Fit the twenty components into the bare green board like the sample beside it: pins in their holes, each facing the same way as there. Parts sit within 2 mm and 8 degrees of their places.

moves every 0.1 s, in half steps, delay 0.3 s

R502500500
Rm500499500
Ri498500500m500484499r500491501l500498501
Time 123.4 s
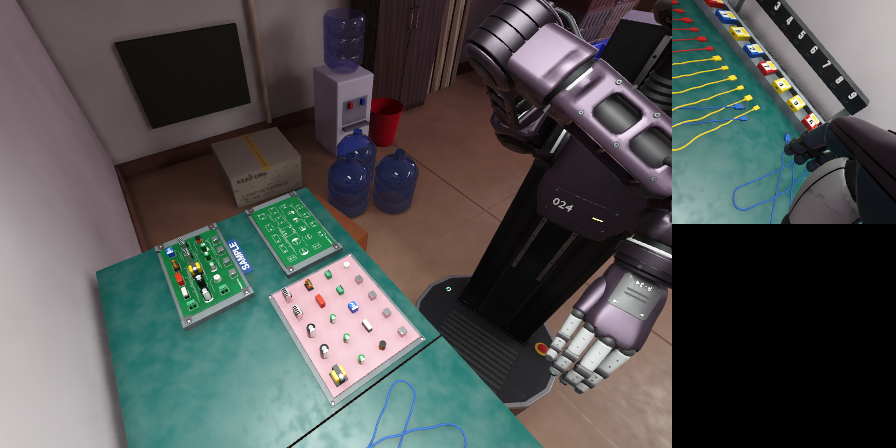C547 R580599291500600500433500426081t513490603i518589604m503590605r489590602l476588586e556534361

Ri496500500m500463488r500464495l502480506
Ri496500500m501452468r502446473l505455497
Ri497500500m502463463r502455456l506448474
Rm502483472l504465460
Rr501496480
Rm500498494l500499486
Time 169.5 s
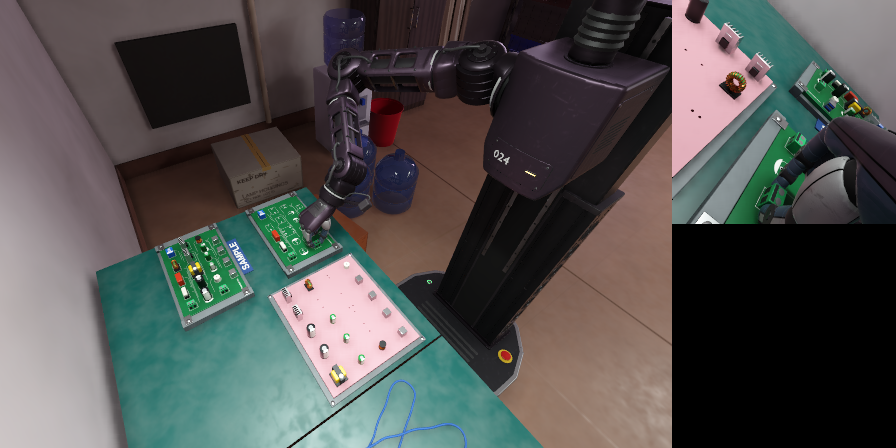C547 R490655382497600498418496443006t513525605i514550606m505538553r491535547l482535543e510581457

hold
R502490498t500499500i499504500m500498503r500500501l500500502
R502476498t500501500m500499503r500499505l500499503
R508464492500492500500t500499500i499503499m500499506r500500504l501498505
R518458482502478500500t500499500m500500505r500499503l500499503
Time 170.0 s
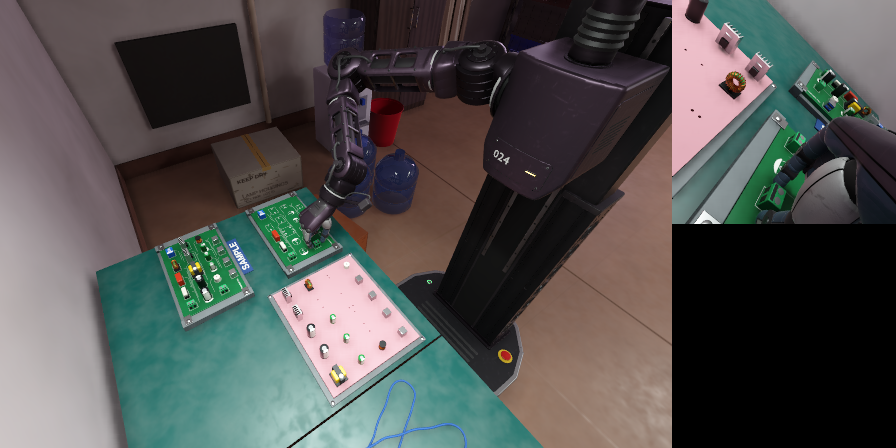C547 R490654382497600498418496443013t513521605i513555606m505537554r491536547l482535543e510581457

R533466471502468498500t500499500m500500503r500500502l500500502
R547478461502464498500m500500502l500500501
R553490455502462498500m500500502r500500502l501500501
R557498453502462498500l501500501
R553504457502464498500m500500502r500500502l500500501
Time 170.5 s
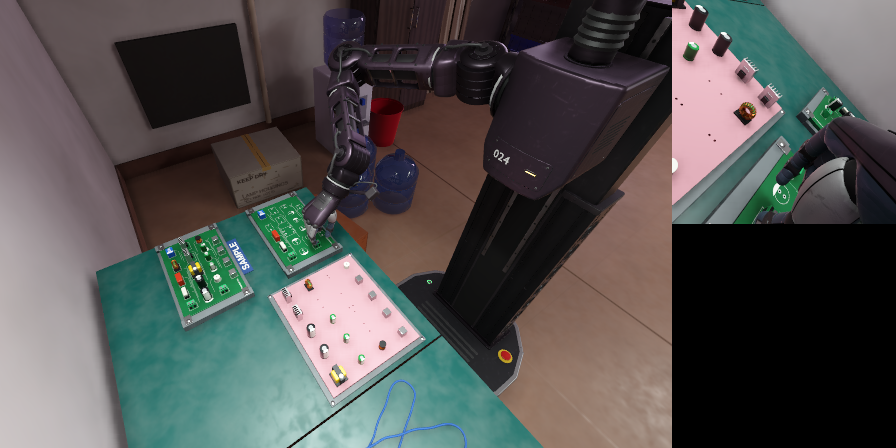C547 R496646377498600499430498428014t513520605i512558605m505536559r491535553l481533548e510578457

R545510463502468498500l500500501
R531512473500476498500m500501501
R516508486r500499501
Rl501500501e496492496
R502498500
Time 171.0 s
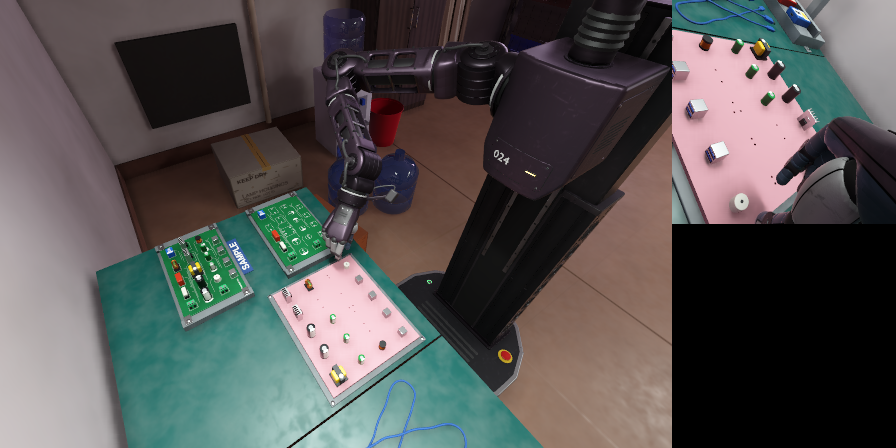C547 R508647367500600500454500411015t513520605i512558605m505536562r491535555l482533549e506580450

hold
hold
R502518498
R502536498
R502542498
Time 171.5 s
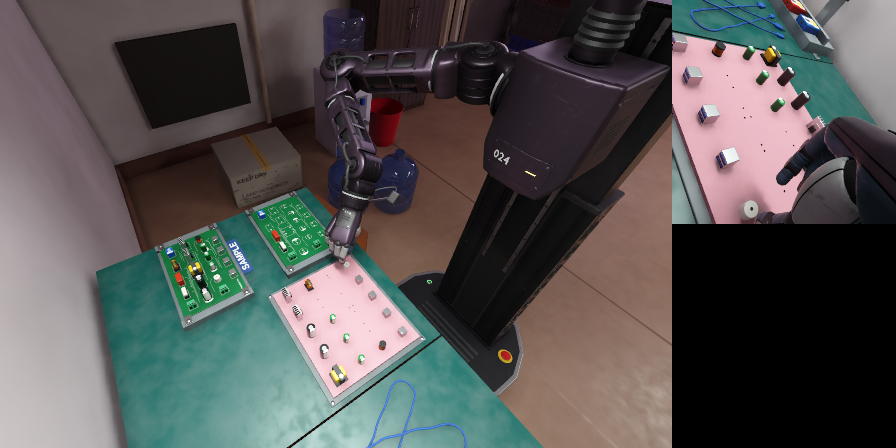C547 R508647366500600500455500411015t513520605i512558605m505537562r491534556l482533550e506579449

R502534500t500505500i500496500
R500524500
R502512498t500505500i500496500
Rt500504500i500496500
R502500500t500504500i501496500
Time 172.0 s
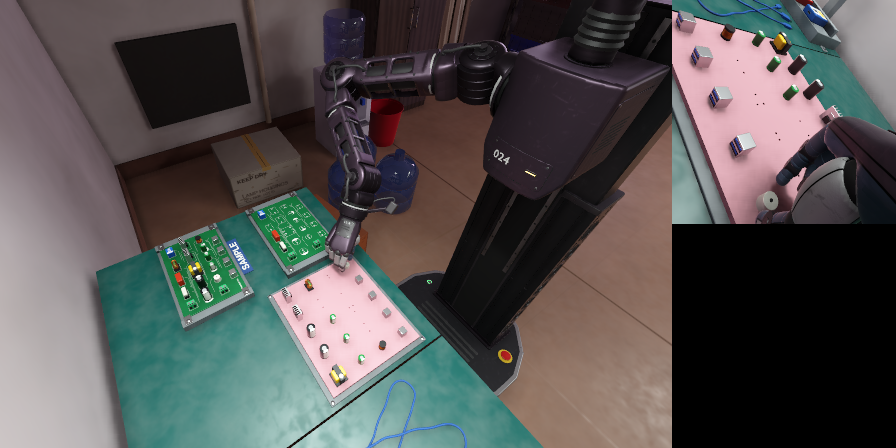C547 R508656366500600500455500411011t513523605i513556605m505537562r491534556l482533550e506584448

Rt500504500i501496500
Rt500499500i501496500
Ri500496500
R500498498t500505499i500497499
R502486498t501512497i501494498m500500498r500500498l500500498
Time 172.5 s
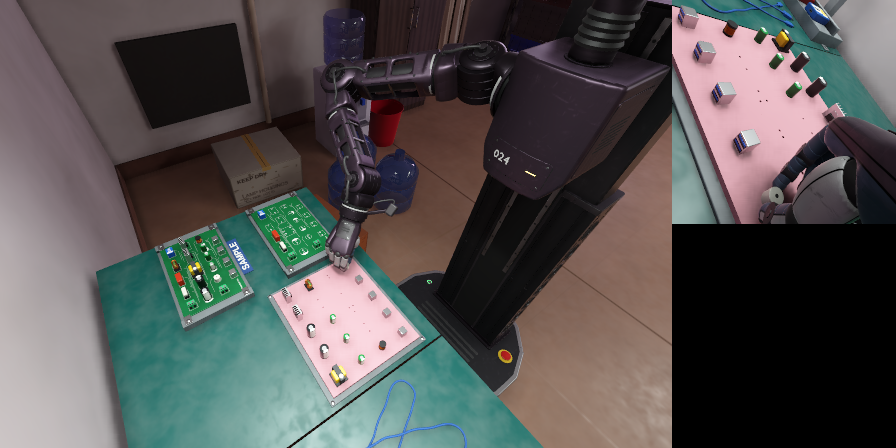C547 R508656366500600500455500411005t513527605i513551605m505537562r491534556l482533550e506584448

R500470500t501515496i501493497m500500497
R490458510t501512496i501492497r500500497
R474456524i501490497m500500497l501500498
R455466543t501510497i502489496r500500498
R439480559m500500497r500500498l501500498
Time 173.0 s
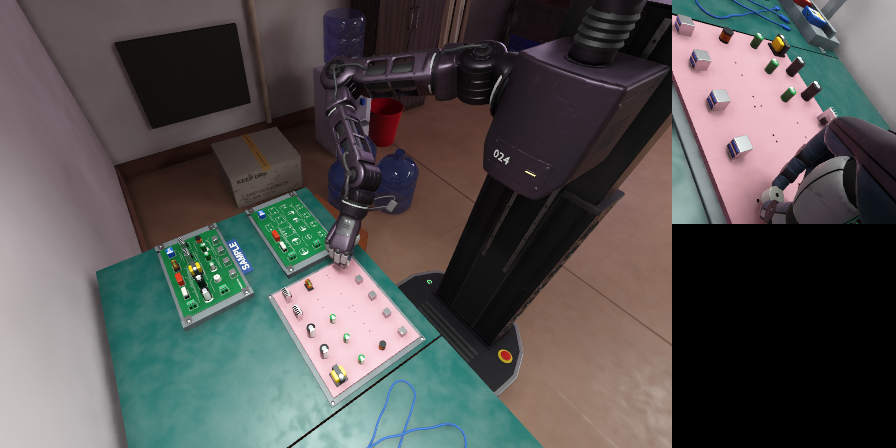C547 R507651367500600500455500411002t513529604i513551605m505537560r491534554l482533548e506581449

R429492569
R427498569m500500497r500500498l500500498
R437508559
R449516545i501490497m500500498r500500498l500500498
R469524527m500500498r500501498
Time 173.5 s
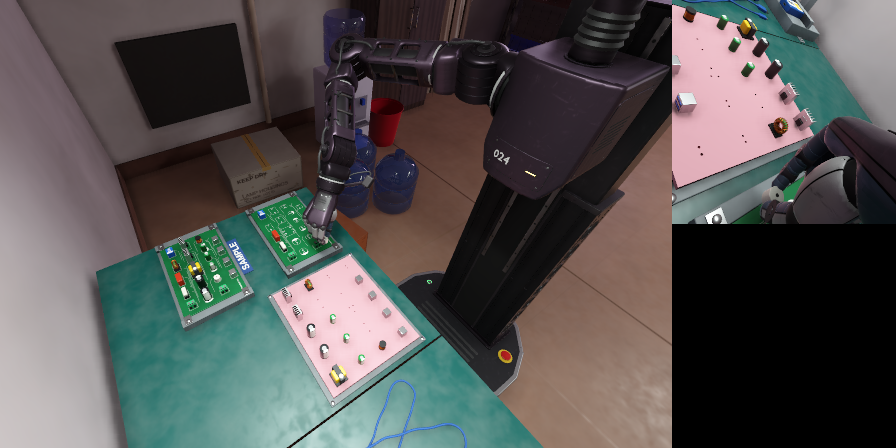C547 R492647382500600500455500411003t512529604i514550605m506537556r492533551l483533546e512573462

R488526512
R498518504
R500506500
Rm500501499r500501499l500501499
hold
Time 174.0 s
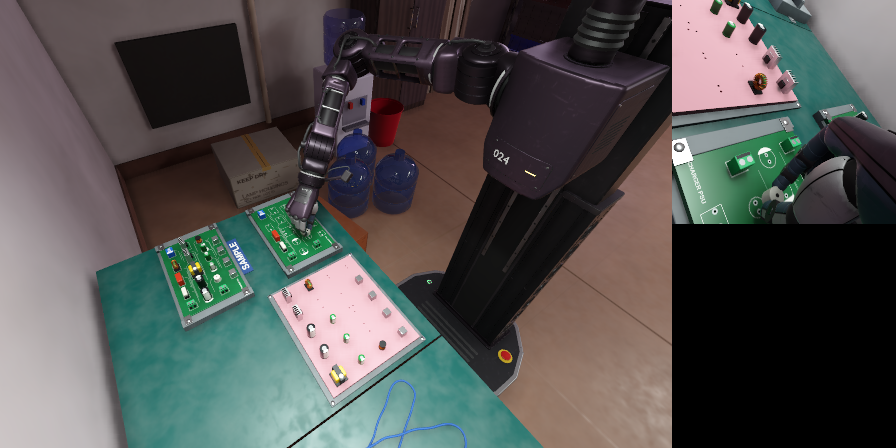C547 R484652389500600500455500411003t512529604i513550605m506537553r492534549l482533544e513573463

hold
R504502500496500502500
R506506502494500504500
R506508502r500501499l500501500
R504506502
R502506500
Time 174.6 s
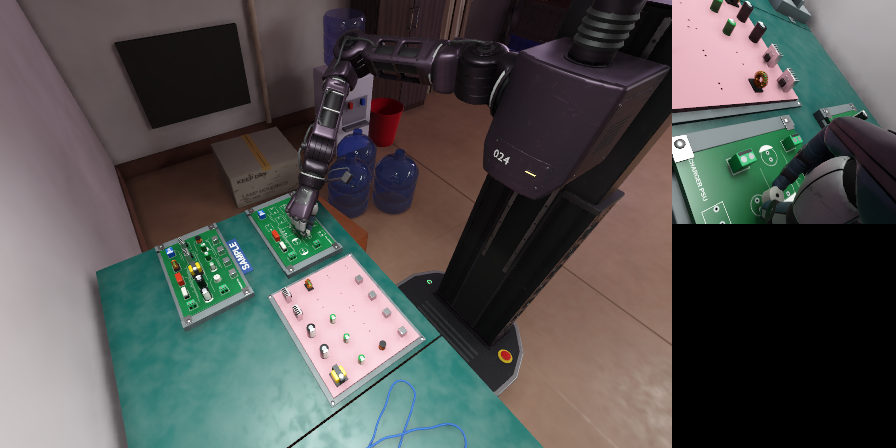C547 R484653389499600498455497411003t512529604i513550605m506538553r492535548l482534543e514574464

R500506498
R502508498
R502508498
hold
hold
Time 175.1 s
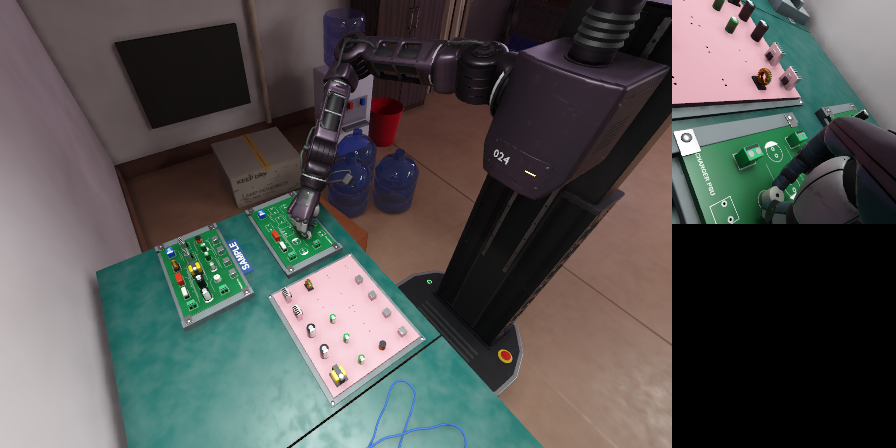C547 R485654389498600497455497411003t512529604i513550605m506538553r492536547l482535543e514575464

hold
Rt501505499i501495499
Rt501500500i500499500
R502498500t500498500i500502500
Rt500496500i500504500
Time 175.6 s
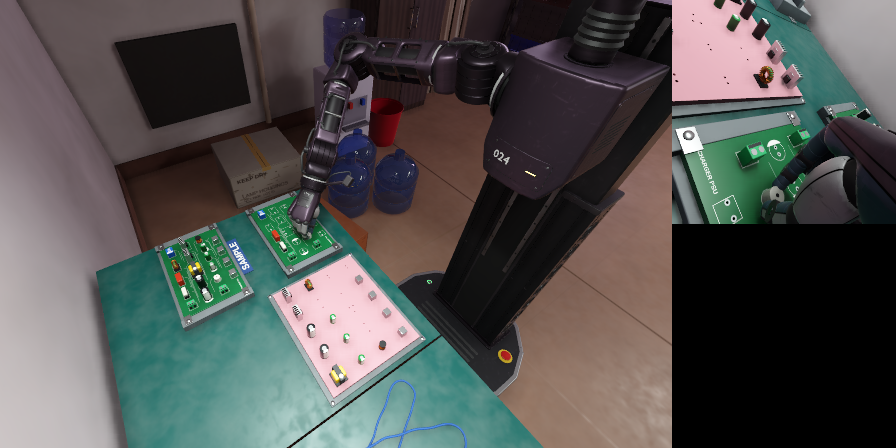C547 R485655389498600497455497411003t512529604i513551605m506538553r492536547l482535543e514575464

Rt500496500i500504500
R500496498
R500484498t500497500m500499504r500500503l501498502
R502470496500498500500m500498506r500499503l500499502
R510460490500486500500t500499500m500499507r500498506l500498505e500476504
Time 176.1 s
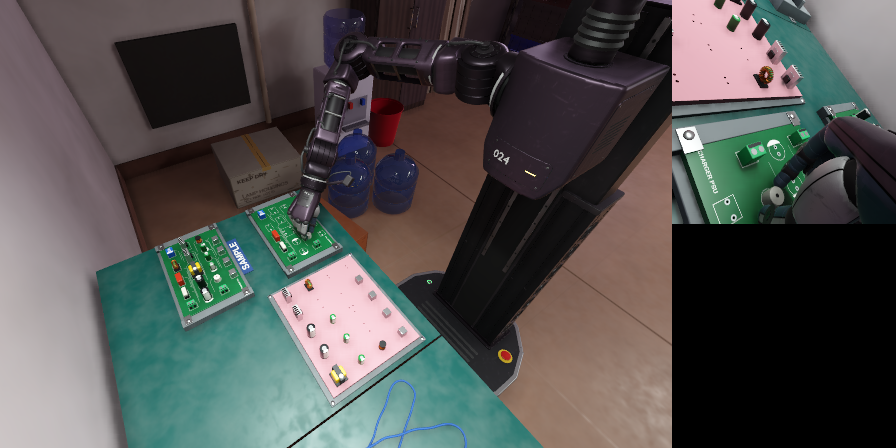C547 R485655389498600497455497411010t513524605i513555606m506538553r492536547l482535543e514575464

R520458480500472500500t500498500i499502500r500499503l500500503
R529468467500466500500t500498500m500500504r500500503l500500502
R539480459502464498500i500502500m500500502r500500502l500500501
R541490455502462500500m500500502l500500501
R543496453502462500500r500499502l501499503
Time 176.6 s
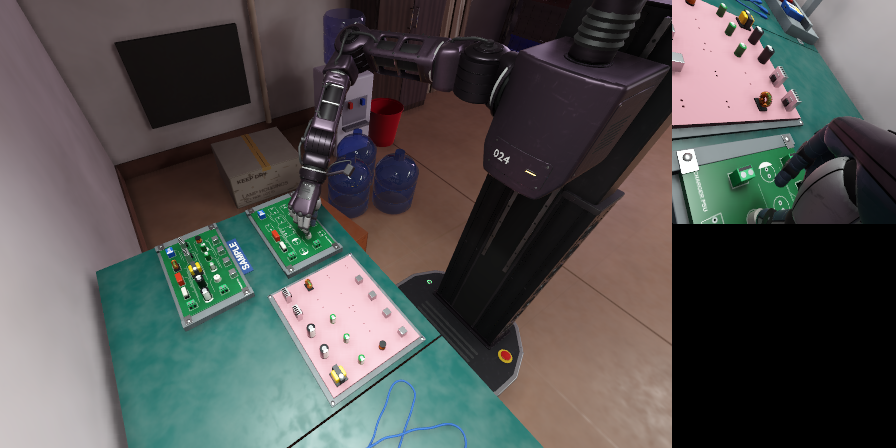C547 R488646386499600497470497405013t512522605i512557606m506537560r492534552l482533547e513570464

R543500453502462500500
R543500453500462500500l500500501
R543500453500462500500
R543498455502464500500e475500452
R543498455502462500500e475500448
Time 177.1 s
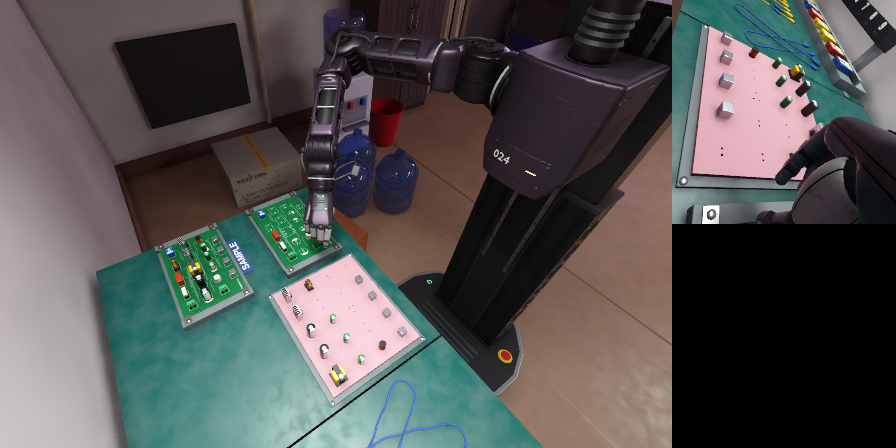C547 R498645374500600498503498400014t512521605i513558606m506537562r492534555l482533550e507570455

R543500455502462500500e477502448
R543502453500462500500e479504448
R541502455500464500500
R539506459500466500500
R533510467500470500500
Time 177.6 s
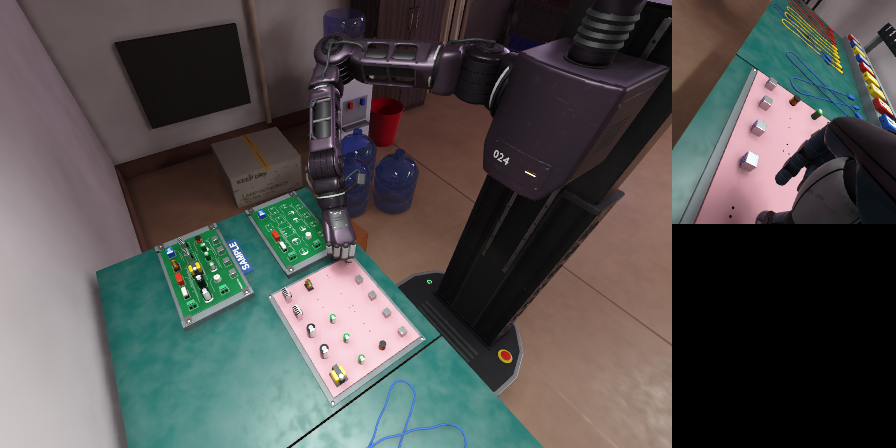C547 R509645363500600500537500407014t512521605i513558606m506537562r492533555l482533550e501570442

R520508480500482500500
R508504492
hold
hold
hold
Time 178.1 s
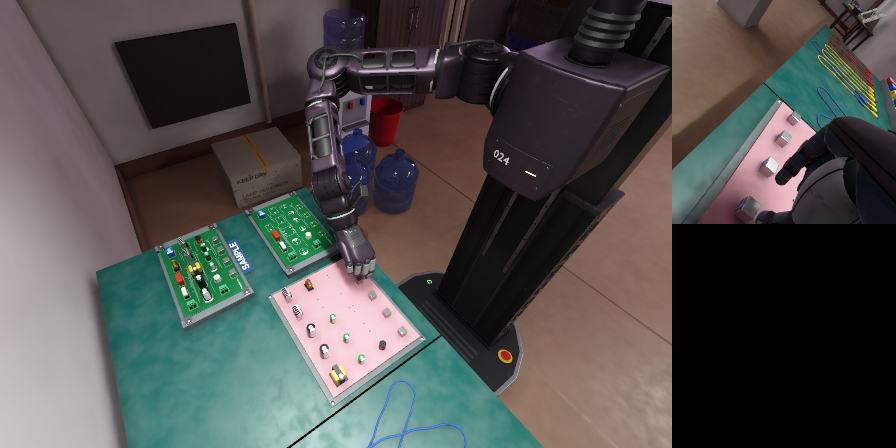C547 R515647356500600500555500417014t512521605i513558606m506537562r492533555l482533550e499573433

R504518500
R504534500
R504542500
R502536500t500505500i500493500
R502524500
R502510500t500505500i500493500
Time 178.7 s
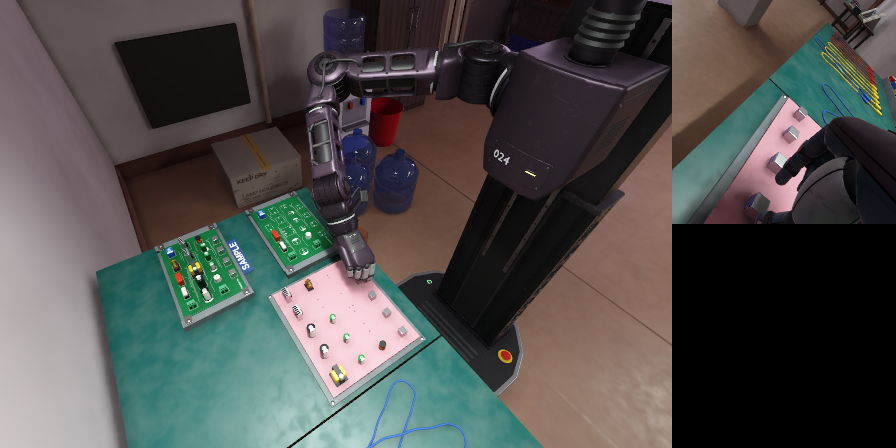C547 R516652356500600500555500416014t512521605i513558606m506537562r492533555l482533550e499576431

R502502498t500505500i500493500
Rt500505500i501493500
Rt501502500i501496499
R502500500t501506498i502492497m500500499
Rt501511496i502488495m500500497r500500498l501500498
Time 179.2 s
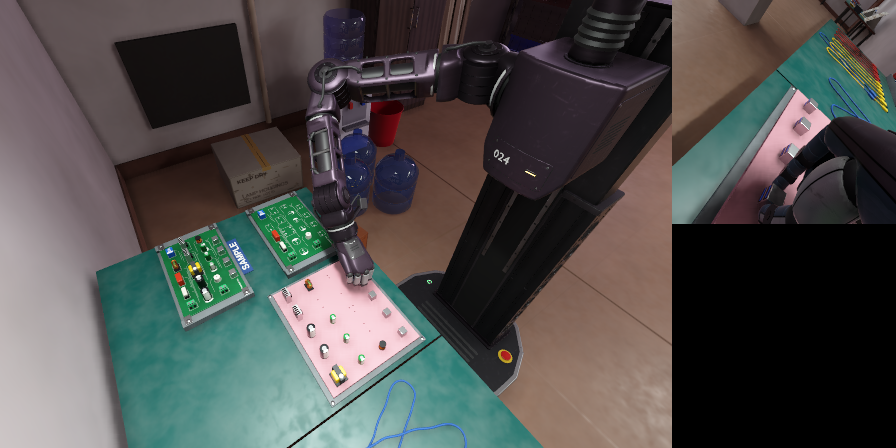C547 R516656356500600500555499416005t512526605i513550607m506537562r492533555l482533550e499578431

R502498500t501512496
R502486500t501513496i501488496m500500497r500500497
R500470502m500500497l501500498
R494458512r500500498
R483456528e505472536
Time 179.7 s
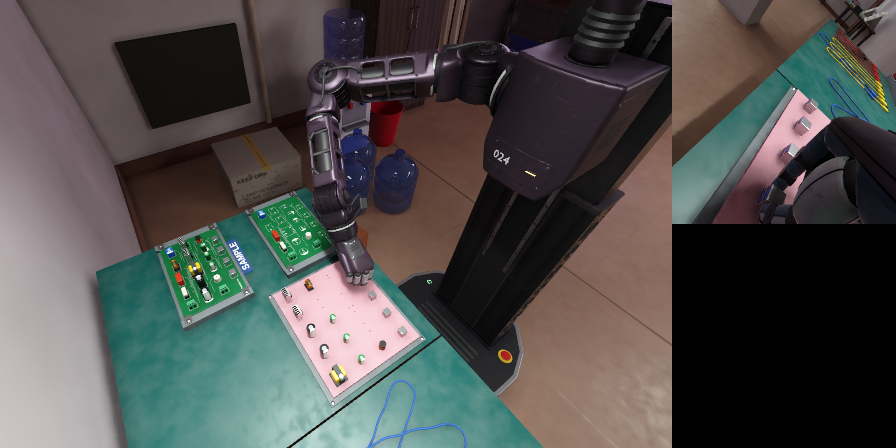C547 R516655356500600500555500416004t513526605i513549606m506537559r492533553l482533548e499578431

R469466549m500500497r500500498l500500498
R459478569
R450490581
R448496587m500500498r500501498l500500498
R446500585
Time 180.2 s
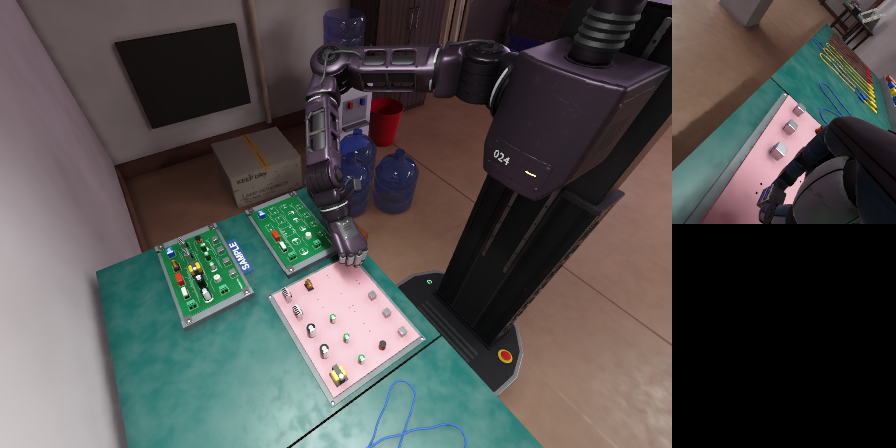C547 R509646366500600499555499416004t512527604i513549606m506537555r492533550l483533545e502573442

R448504583e525496546
R455510571e517496530
R465516555m500501499r499501499l500501500
R481524534
R492526516
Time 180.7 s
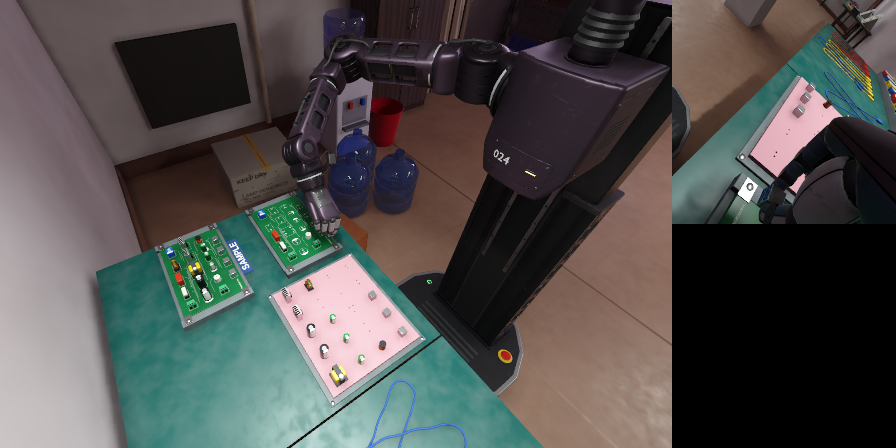C547 R496647387500600499555499416004t512527604i513549606m506537553r492534548l482533543e508572457

R498518502
hold
hold
hold
R502502498502502500500
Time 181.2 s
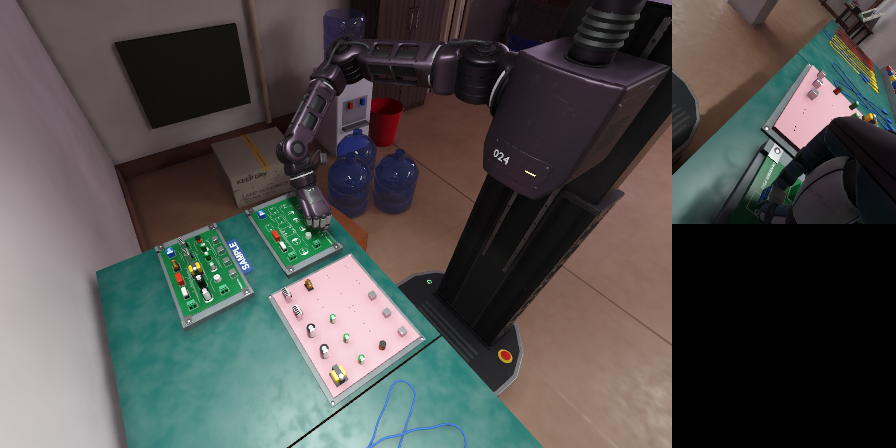C547 R493651392500600500555499416004t512527604i513549606m506538553r491535548l482534543e509574457

R504504498502502498500
R502506500502502498500
R502506500
R502508498
R502508498
R502508500
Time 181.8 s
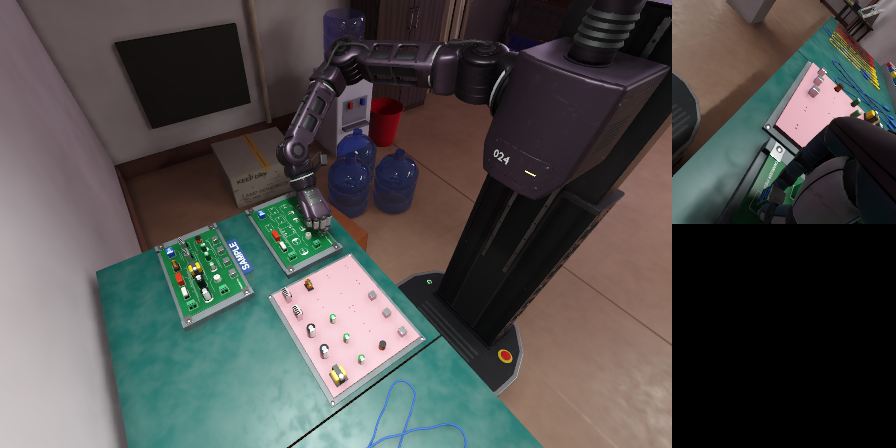C547 R493653392502600501554500416004t512527604i513549606m506538553r491535548l482534543e509575456

R502506500
hold
hold
Rt501509498i501491497r500501499
Rt500503499i500497499
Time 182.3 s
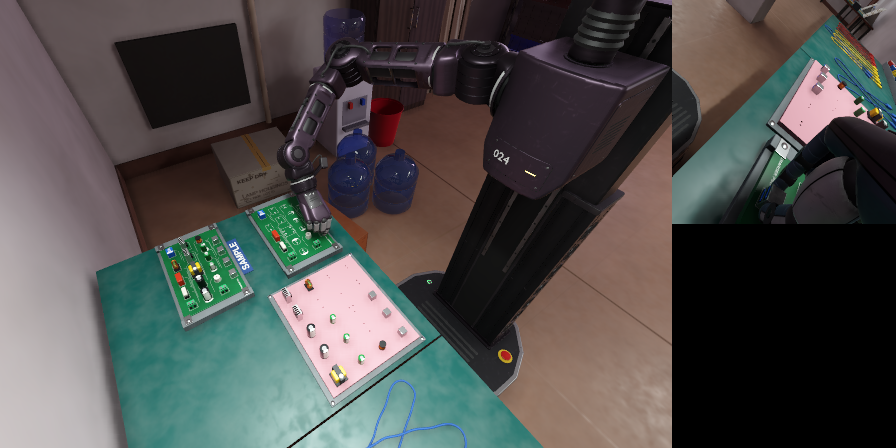C547 R493654392501600501554500416005t512526605i513549606m506538553r491536547l482534543e508575456

Rt500499500i500501500r500499500
Rt500497500i500503500r500499500
Rt500495500i499505500
R502496498t500494500i499508499m500499504r500500503l500499502
R502482498t500498500i499505499m500499503r500499503l500499504
R502466496t500499500i500505500m499499507r500501504l500499504
R510458484i500502500m499500504r500499504
R523458466r500500504
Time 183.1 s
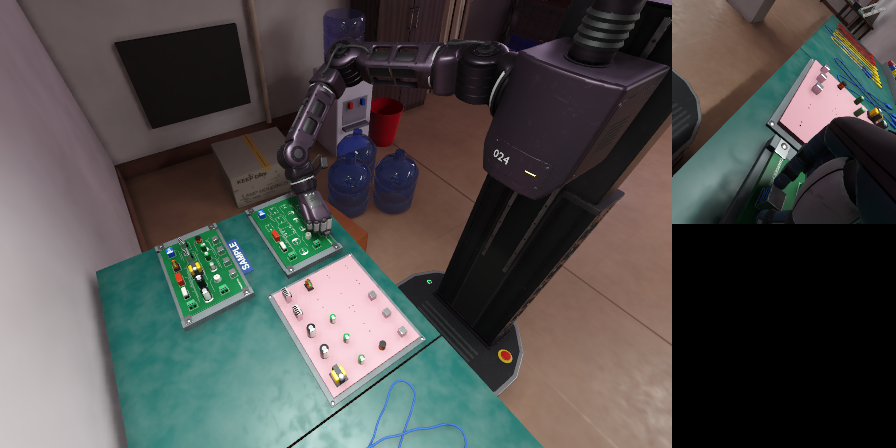C547 R493653392502600501554500416014t512520605i512556605m506537555r492534550l482533545e509575456

R539470441m500500502r500499503l500500501
R552482419m500500502l500500501e477494462
R560492407500498500500r500500501l500500501e469496443
R560496405498498502500m500500502r500500501l501500501e469496437
R562500401m500500502l501500501e469500427
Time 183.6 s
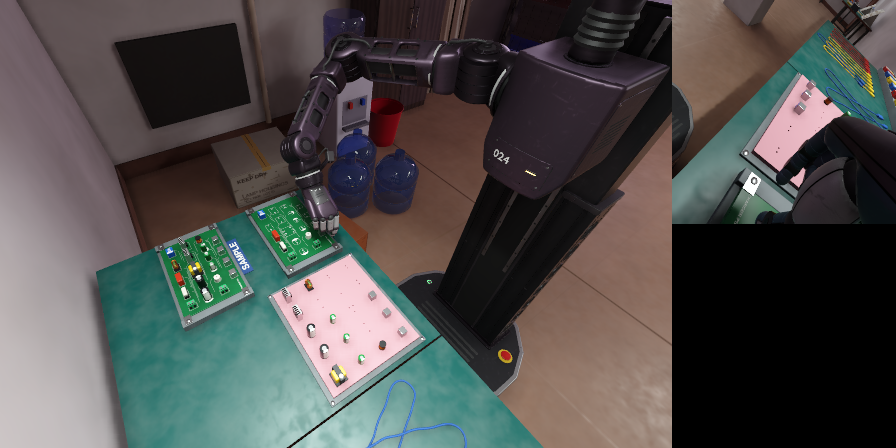C547 R500645381501600501554500416015t512520605i512559605m505536560r492534555l482533548e507572453

R562500405e472500419
R562500407l500500501e474496409
R556502413
R545508431
R533510451
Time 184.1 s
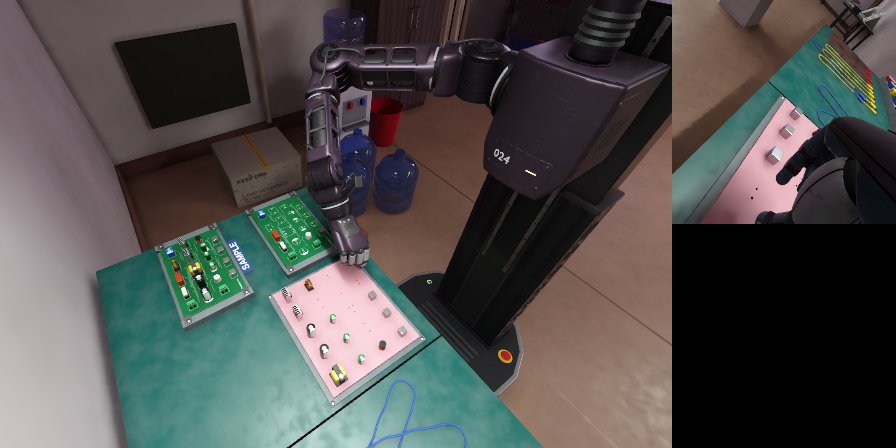C547 R515645356500600501555500416015t512521605i512559605m505536562r492534556l482533549e499571433

R518508474
hold
hold
hold
hold
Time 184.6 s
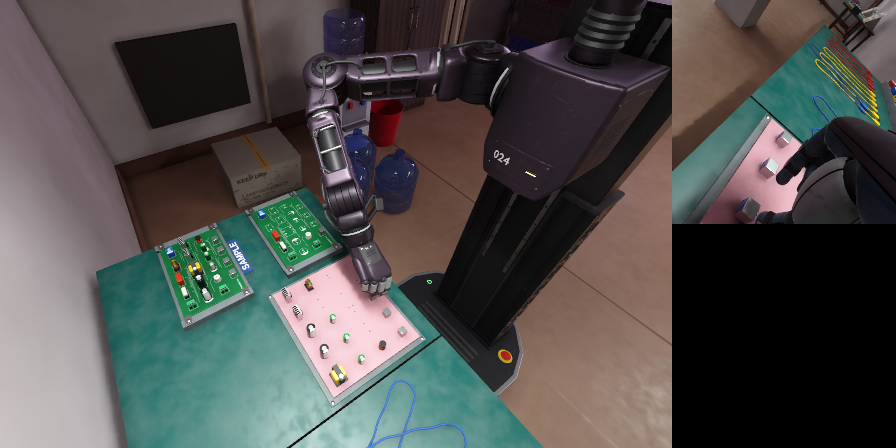C547 R522647345500600500554500416015t512521605i512559605m505536562r492534556l482533550e497572421

R502518500
R502536500500498502500
R502542500
R502536500t500506500i500495500
R502522500
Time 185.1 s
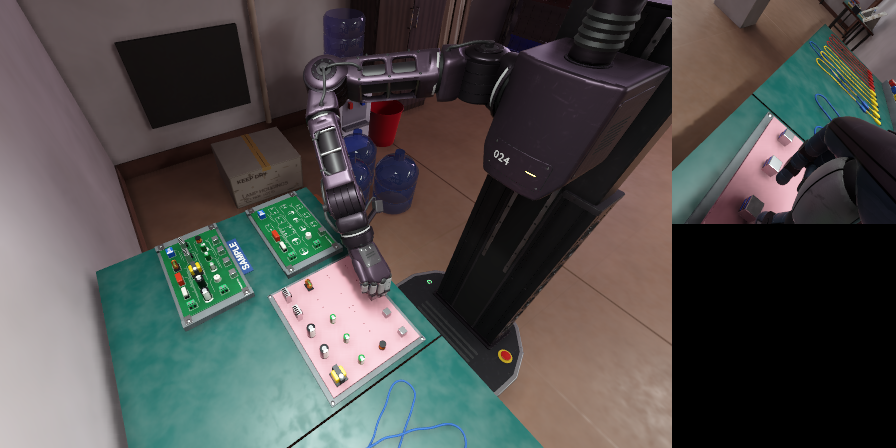C547 R522650346500600500555500416015t512521605i512559605m505536562r492534556l482533550e497574420

R502510500i500494500
Rt500505500i500494500
Rt501505500i501494500
Rt500505500i501494500
Rt501504499i501495499
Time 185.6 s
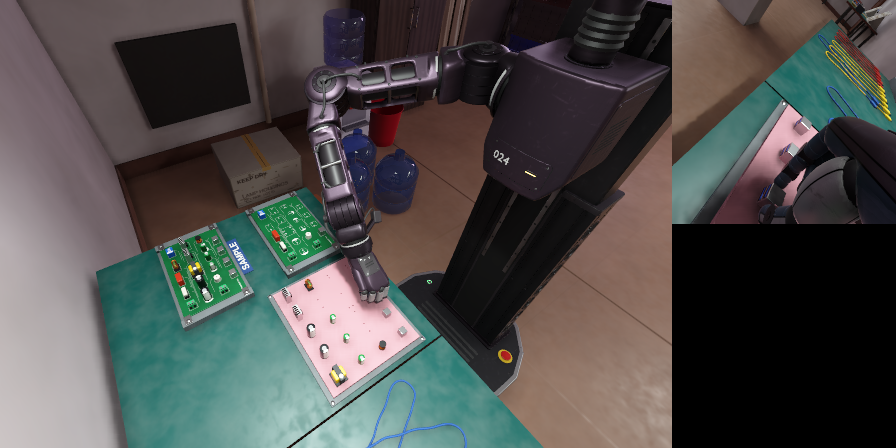C547 R522656346500600500555500417006t512526605i513553606m505536562r492534556l482533550e498578420

Rt501508497i501491497m500500498r500500498l500500499
R502498500t501511495i502489495m500500497l501500498
R502486500t501511496r500500497
R500472500t501514496i502488496m500500497l501500498e498480504
R494460512t501513497m500500497r500500498l501500498e498470522
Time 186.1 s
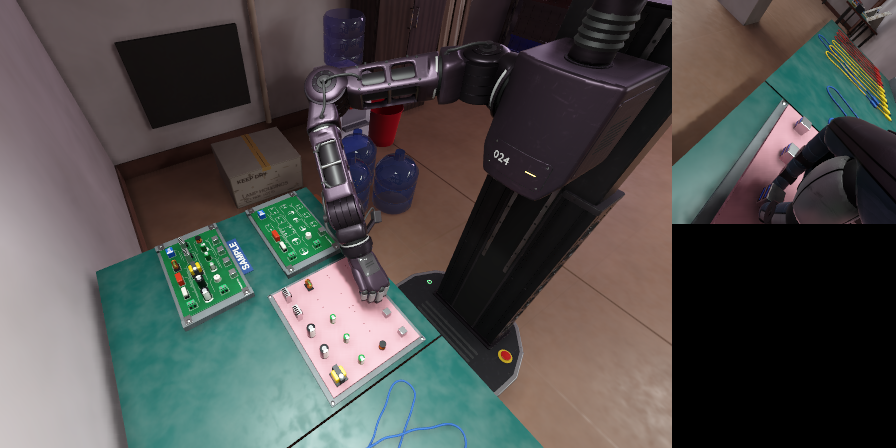C547 R522656346500600500555500417003t513528605i513550606m505537561r492534554l482533549e498578420

R485456528r500500498
R469466551m500500497r500500498l500500498
R457478569
R450490581m500500498r500500498l500500498
R448496587m500500498r500500498
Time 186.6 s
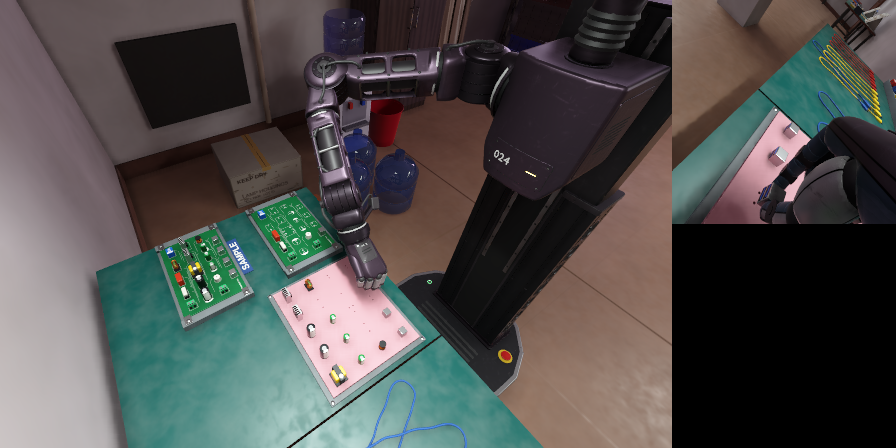C547 R519647351499600500555500417003t512528605i513550606m505537557r492533551l483533546e498572428

R446500589e528496581
R446500589e529496569
R444498587m500501498r500501499l500501499e529496561
R444500587
R446502585
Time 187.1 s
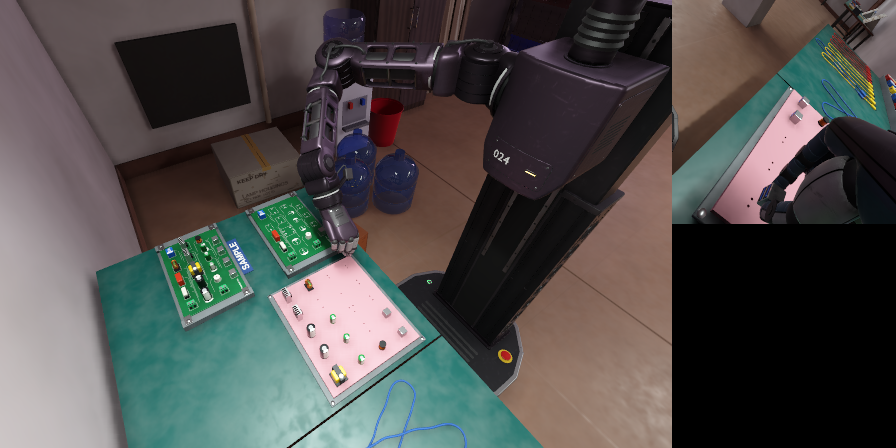C547 R505646374500600500555500416003t512528605i513550606m505537554r492533549l482533544e504572449

R448504583
R455510571t502512496r499501499l500501499
R465516557
R479524534
R492526514
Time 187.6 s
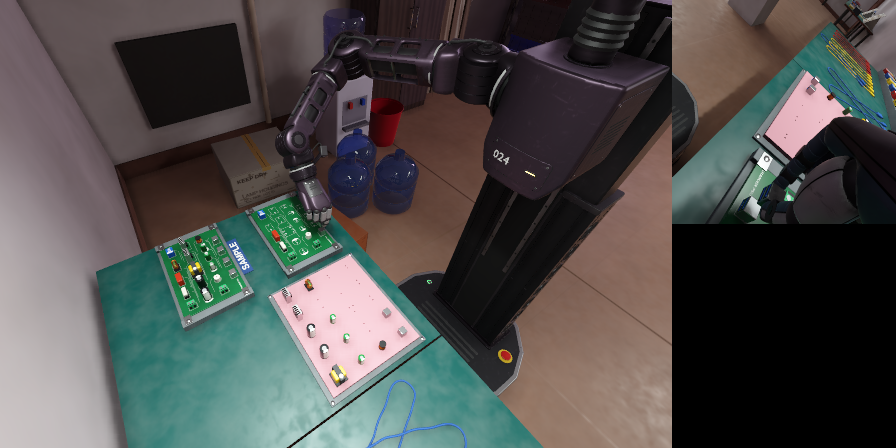C547 R491647396500600500555500417003t512528605i513550606m505538552r492534548l482534543e511572460

R498518502
Rr500501499
hold
hold
R500502498502500500500
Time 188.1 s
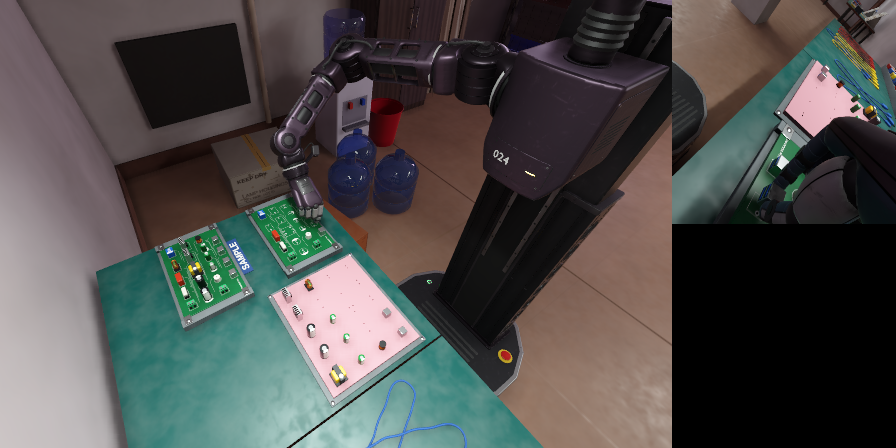C547 R487651400500600500555500417003t513528605i513550606m505538552r491536547l482535543e511574460

R500504500502500498500
R500506500
R502506498
R502506498
R502508498
R502508500
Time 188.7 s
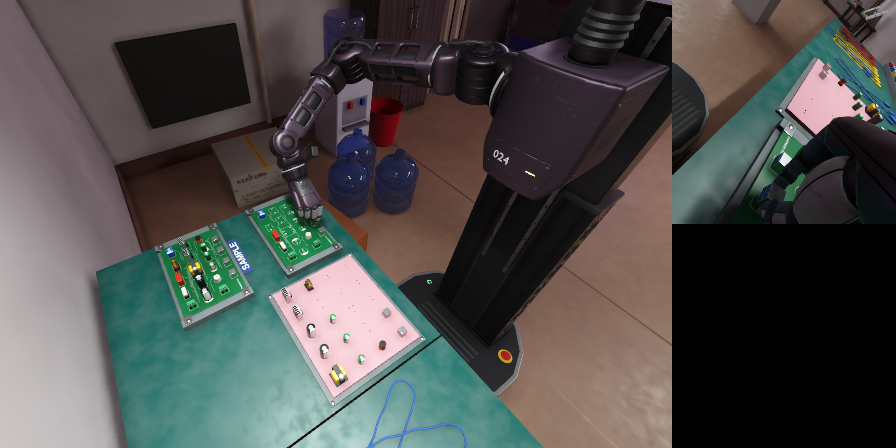C547 R487653401501600501555500417003t513528605i513550606m505538552r491536547l482535543e510575459

R502508500
hold
hold
R500500498t501509497i501491497
R500498498t500503499i500497499
